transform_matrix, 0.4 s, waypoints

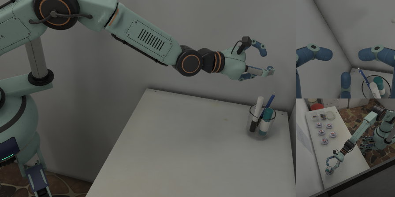R 347 788 246, 27 95 -17, 54 -30 -79, 46, tips 0 -31 133, 27 16 133, -26 16 133. Camera 855 135 671, -72 37 -59, 46 89 0
matrix: 0.796 0.541 0.271 0.347 -0.121 -0.296 0.947 0.788 0.593 -0.787 -0.170 0.246; gripper: 0.046; thumb: 0.000 -0.031 0.133; index: 0.027 0.016 0.133; middle: -0.026 0.016 0.133

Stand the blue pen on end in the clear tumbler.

matrix: 0.797 0.541 0.269 0.345 -0.118 -0.298 0.947 0.782 0.593 -0.786 -0.174 0.280
